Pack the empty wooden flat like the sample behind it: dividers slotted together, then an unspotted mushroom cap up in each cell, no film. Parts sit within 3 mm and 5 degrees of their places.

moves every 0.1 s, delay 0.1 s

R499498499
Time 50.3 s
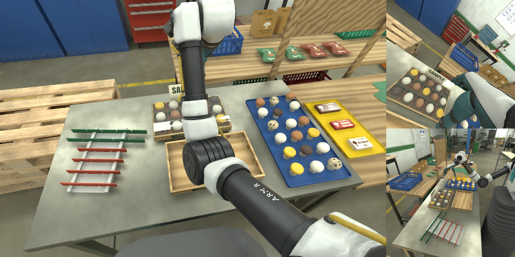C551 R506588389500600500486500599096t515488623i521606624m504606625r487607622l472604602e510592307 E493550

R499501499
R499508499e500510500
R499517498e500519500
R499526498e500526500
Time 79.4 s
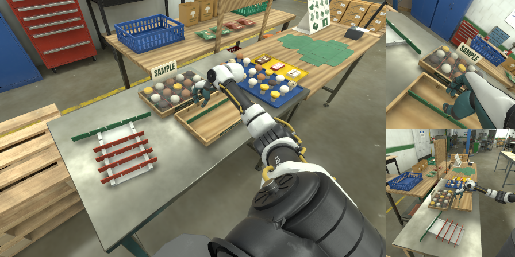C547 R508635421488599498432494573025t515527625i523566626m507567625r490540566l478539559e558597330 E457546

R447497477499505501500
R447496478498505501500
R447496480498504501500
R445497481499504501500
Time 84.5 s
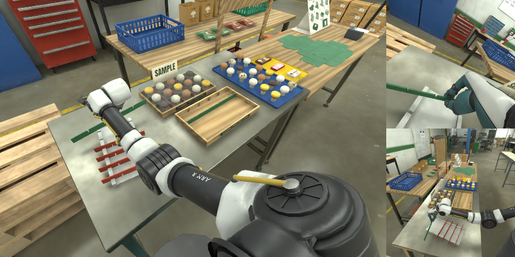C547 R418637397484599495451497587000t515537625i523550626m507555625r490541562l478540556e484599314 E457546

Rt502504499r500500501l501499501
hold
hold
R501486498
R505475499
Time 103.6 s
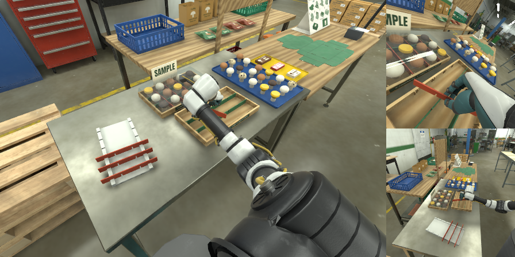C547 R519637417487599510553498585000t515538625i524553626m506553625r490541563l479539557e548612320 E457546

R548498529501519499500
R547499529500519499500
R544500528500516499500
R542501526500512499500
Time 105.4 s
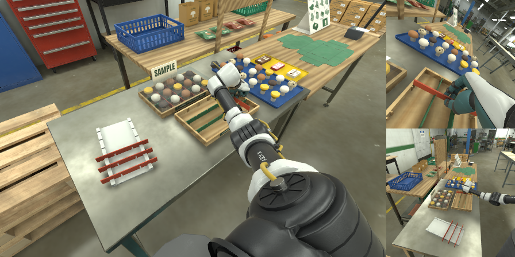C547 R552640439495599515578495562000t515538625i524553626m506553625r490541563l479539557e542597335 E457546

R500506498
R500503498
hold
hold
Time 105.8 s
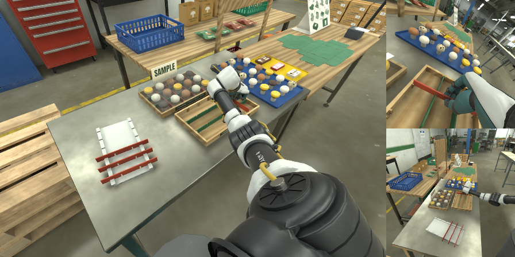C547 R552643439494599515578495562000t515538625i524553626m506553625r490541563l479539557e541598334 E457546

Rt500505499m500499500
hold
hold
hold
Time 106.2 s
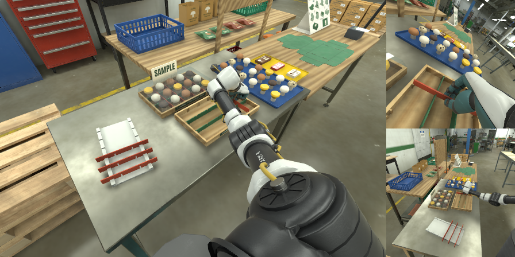C547 R552643439495599515578495562000t515538625i524553626m506554626r490541563l479539557e541598334 E457546

hold
hold
R501497498
hold
hold
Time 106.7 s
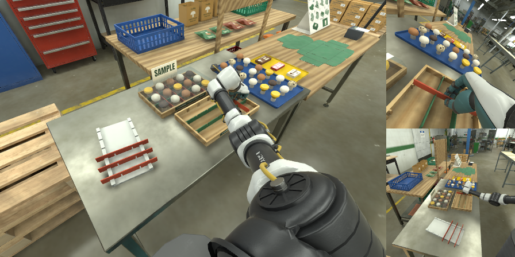C547 R552643439495599515578495562000t515538625i524553626m506554626r490541563l479539557e542598334 E457546

hold
R500505498
R500512498
R499510498
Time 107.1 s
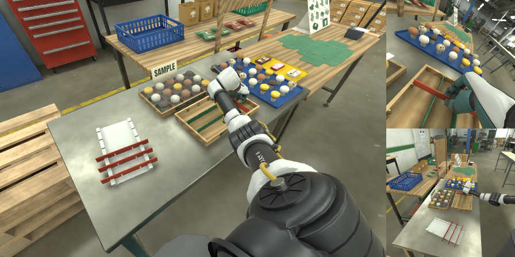C547 R552645439495599515578495562000t515538625i524553626m506554626r490541563l479539557e541598334 E457546

hold
hold
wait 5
R500499497
hold
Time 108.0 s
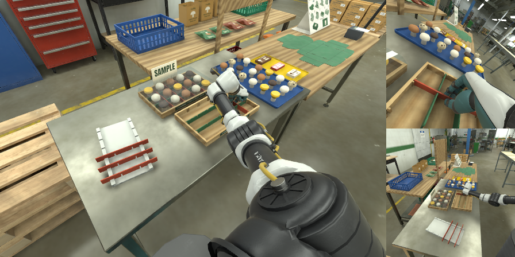C547 R552647439495599515578495562000t515538625i524553626m506554626r490541563l479539557e540598334 E457546

hold
hold
Rt500502499i500499499
R500499498t499500500i500499500m500499500
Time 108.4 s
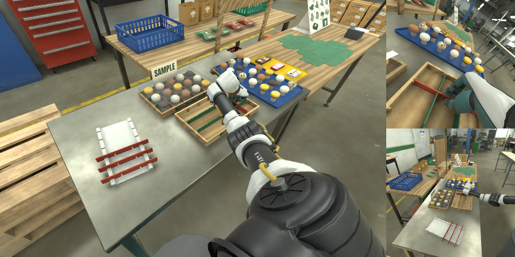C547 R552647439495599515578495562000t515539625i524553626m506554626r490541563l479539557e540598334 E457546

Rt500498500i500502500m500502500
R500496498t500496500i500504500m500505500
R500488498t500490499i501512500m500511499r500500501
R500479498t500489500i500513500m500512500r500500502l500500501
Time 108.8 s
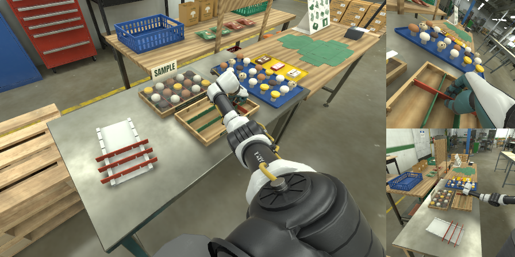C547 R552647439495599515578495562003t515537625i525554626m506556626r490541563l479539557e540598334 E457546

R500470498t500492500i499509500m500508500l500500502
R500466498t500497500r500500502
R500470498
R500477498
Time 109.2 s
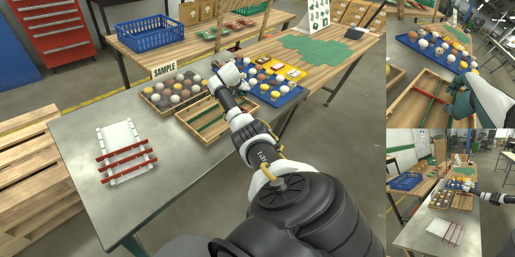C547 R552637439495599515578495562025t515527625i524566626m506567626r490540565l479539559e543597335 E457546

R500486499
hold
R500498498
hold
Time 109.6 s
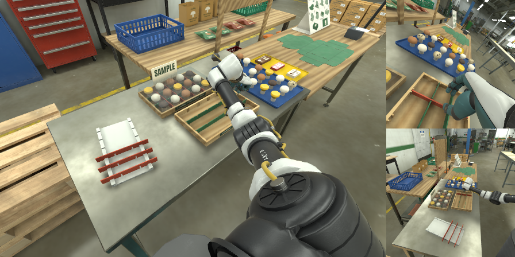C547 R552632439495599515578495562024t515527624i524566626m506567626r490540566l479539559e544595335 E457546

B499500501
B495499509
B488496524
B479493541
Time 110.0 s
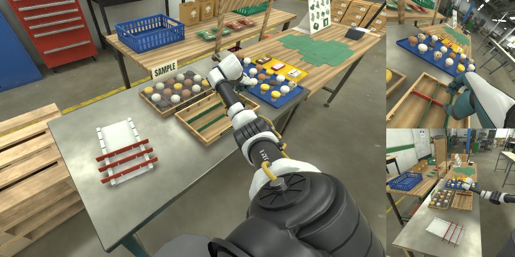C547 R552632439495599515578495562024t515527624i524566626m506567626r490540566l479539559e545596335 E457546

B471491555
B466489565
B464488569
B464488569
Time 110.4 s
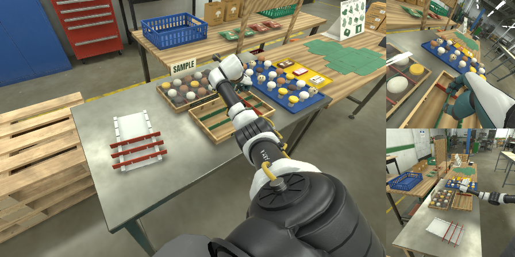C547 R553632439494599515578495562024t515527624i524566626m506567626r490540566l479539559e546596335 E457546

B467490564
B473492553
B480494539
B489496523
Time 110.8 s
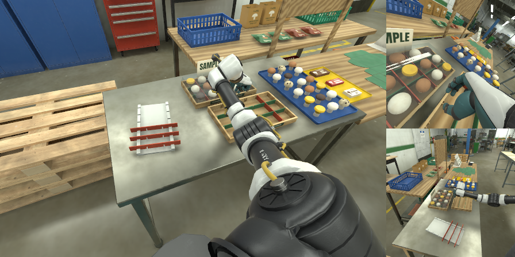C547 R552632439494599515578495562024t515527624i524566626m506567626r490540566l479539559e544596336 E457546

hold
hold
hold
hold
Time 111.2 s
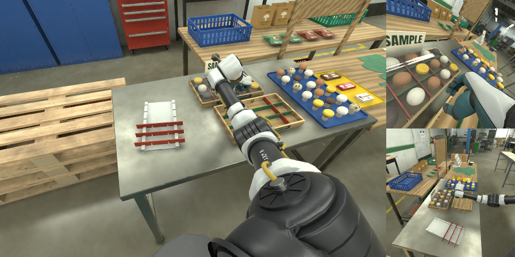C547 R552632439495599515578495562024t515527624i524566626m506567626r490540566l479539559e544596335 E457546

hold
hold
hold
hold
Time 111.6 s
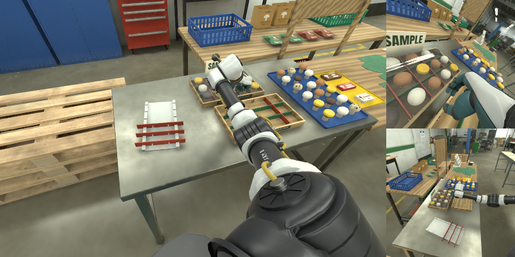C547 R552632439495599515578495562024t515527624i524566626m506567626r490540566l479539559e545596335 E457546

hold
R489498492
R478499484
R465500476500496499500
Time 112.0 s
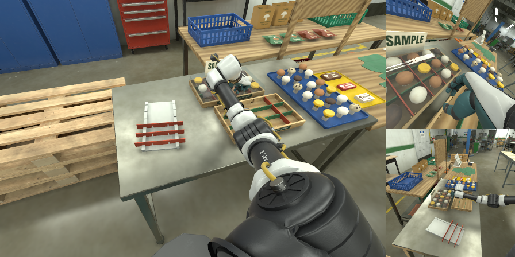C547 R549632437495599515578495562024t515527624i524566626m506567626r490540566l479539559e545596334 E457546

R458500472499492499500
R454500470499486498500
R454500470499482498500
R454501471498480498500
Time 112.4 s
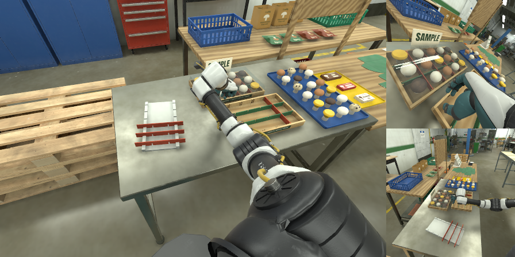C547 R532633426495599514569493572024t515527624i524566626m506567626r490540566l479539559e545605328 E457546

R454501471498480498500
R454501472498480497500
R453501471498480497500
R454500471498480498500
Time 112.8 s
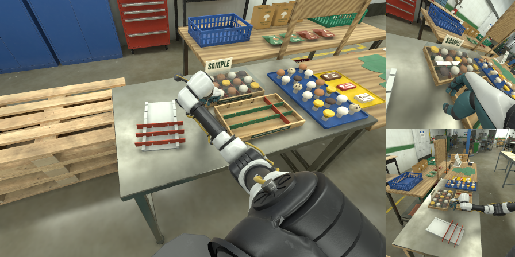C547 R514634415496599510545493589024t515527624i524566626m506567626r490540566l479539559e542613321 E457546

R454500470499480498500
R454501471499480498500
R454501471498480497500
R454500471498480497500
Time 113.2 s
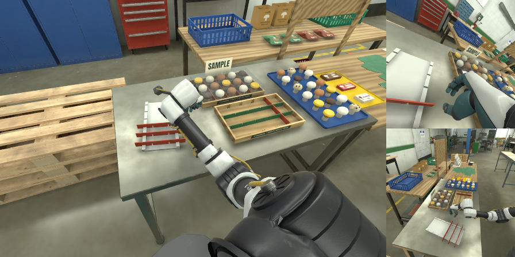C547 R495635403497600507518494598024t515527624i524566626m506567626r490540566l479539559e534619314 E457546

R455501472499481498500
R454503471499483498500
R457505473499486498500
R467508479499491499500
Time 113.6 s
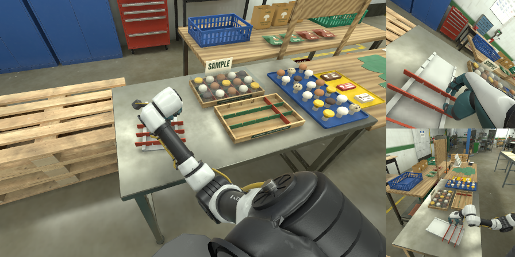C547 R476636391500600504492496600024t515527624i524566626m506567626r490540566l479539559e520623306 E457546

R479511486
R491508493
R497502497
hold
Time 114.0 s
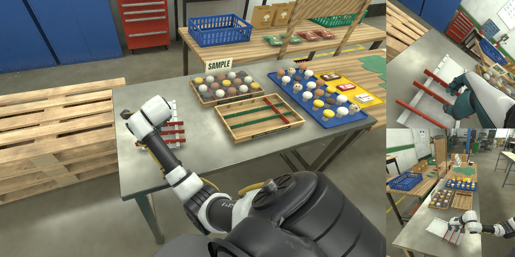C547 R469640387500600504487496599024t515527624i524566626m506567626r490540566l479539559e512625299 E457546

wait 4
R500498499
hold
hold
R500507499t500506500i500494500m500494500
R500515499
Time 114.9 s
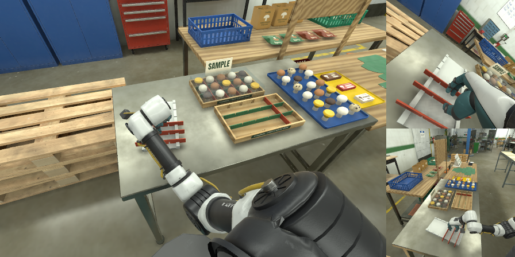C547 R469640387500600504487496599024t515527624i524566626m506567626r490540566l479539559e512625299 E457546

R500516499t500506500i500494500m500494500
R500509499t500505500i500494500m500494500
R500504499t500505500i500494500m500494500
Rt500505500i500494500m500494500
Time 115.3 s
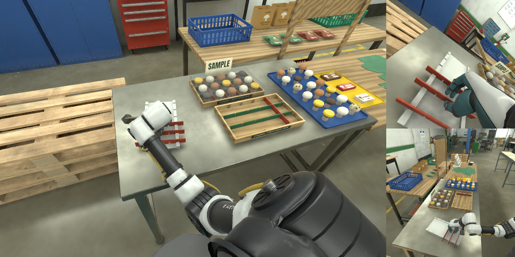C547 R469646387500600503487497599011t515534625i524559626m506560626r490540566l479539559e513626298 E457546

Rt500505500i500493500m500494500
Rt500505500m500495500
Rt500502499i499497499m500499499
Rt501507497i499497498m500498498r500500499l500500499
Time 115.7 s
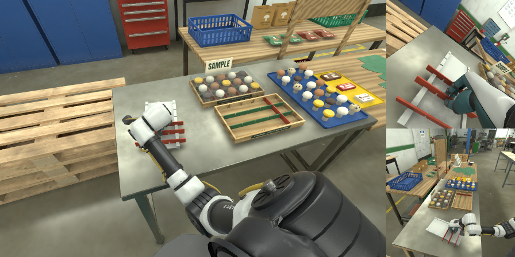C547 R469646387500600504487496599000t515538625i524553627m506553626r490540566l479539559e513626298 E457546

Ri499498498r500500497l500500497
Rt501509497i500500499m500498499
Rt501507498i500500499r500500497
R500494498t501506498i500501499r500500497l501501498
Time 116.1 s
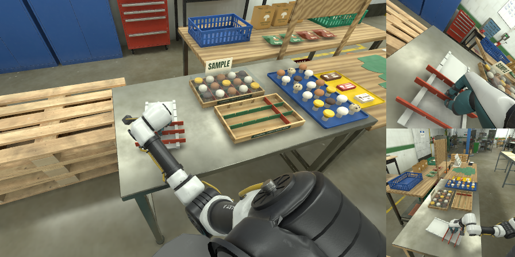C547 R469646387500600503487497599000t515537624i523551626m506552625r490540563l478539557e513626298 E457546

R500489498t501505499m500499500r500501498
R500483498500500501500
R500480498t501504499
R500480498r500500501l500500501
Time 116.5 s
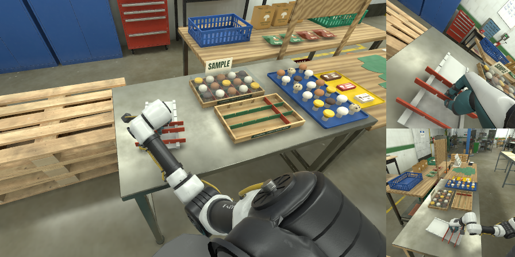C547 R469643387499600503487496599000t515537625i523551626m506552625r490541561l479540555e513625299 E457546

R500483499i501502500m500499499
R500489499
Rr500500501
hold
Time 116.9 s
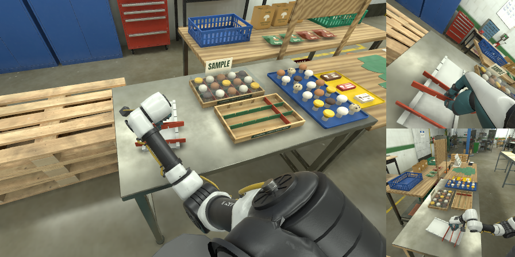C547 R469637387499600503487496599000t514536625i523550626m506553625r490541562l479540556e512624300 E457546

Rl500499501
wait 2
R511497502500502500500
R523495505500504500500
R535495508501509500500
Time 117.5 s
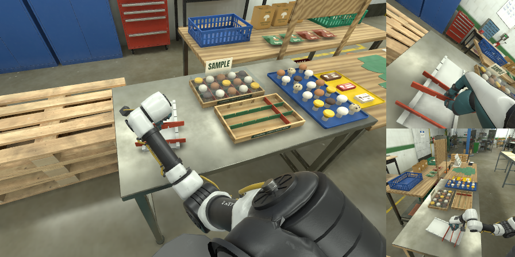C547 R470637387499600503488497599000t514536625i524550626m506553625r490541563l478539557e513624301 E457546

R540496509501514500500
R542497510500517499500
R541497510500519499500
R540498509500519499500
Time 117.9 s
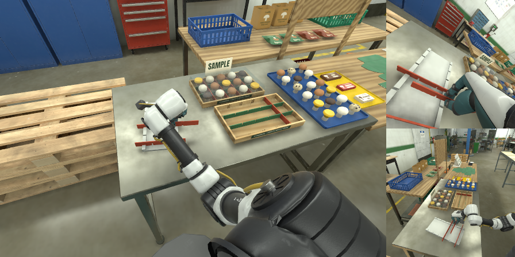C547 R485636391500600504505496600000t514536625i524550626m506553625r490541563l478539557e525624305 E457546

R539499509500519499500
R540498510500519499500
R539498510501519500500
R540498509501520500500
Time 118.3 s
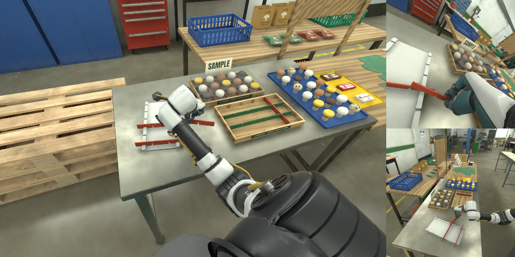C547 R502636396502600503532496595000t514536625i524550626m506553625r490541563l478539557e535622310 E457546

R540498509500519499500
R540497509500519499500
R539498509500519499500
R540498509500519499500
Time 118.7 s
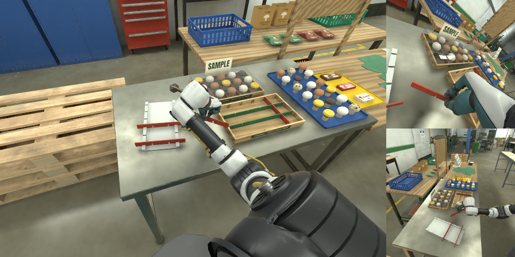C547 R519636400503600503557496582000t514536625i524550626m506553625r490541563l478539557e545617315 E457546

R539498510500519499500
R539498510500519499500
R539498510501519500500
R540497509501519500500
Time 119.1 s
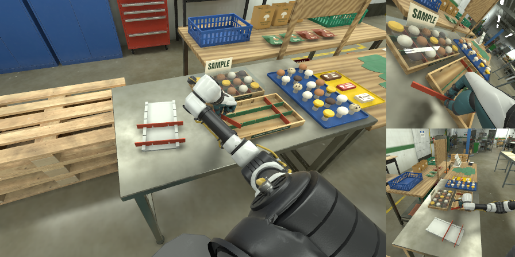C547 R535636405504600502577495564000t514536625i524550626m506553625r490541563l478539557e552612320 E457546

R540497509500519499500
R540498510500519499500
R539499510500519499500
R541499510500518499500
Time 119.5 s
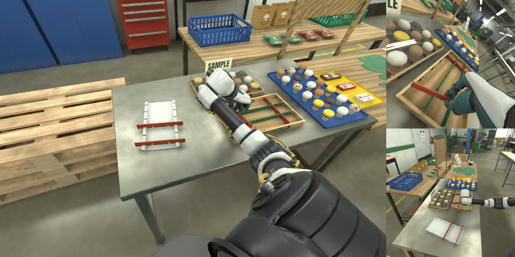C547 R552636409505600501591495541000t514536625i524550626m506553625r490541563l478539557e556605324 E457546

R540500509500515500500
R534502507501510500500
R524504505501505499500
R512503502
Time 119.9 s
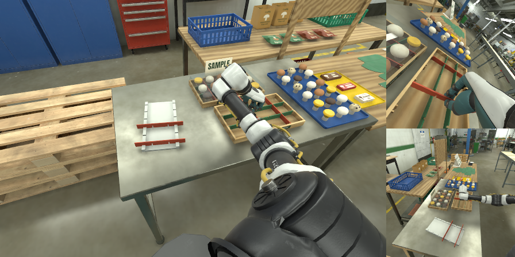C547 R568637413505600500598495520000t514536625i524550626m506553625r490541563l478539557e557600329 E457546

R504500499
hold
hold
hold
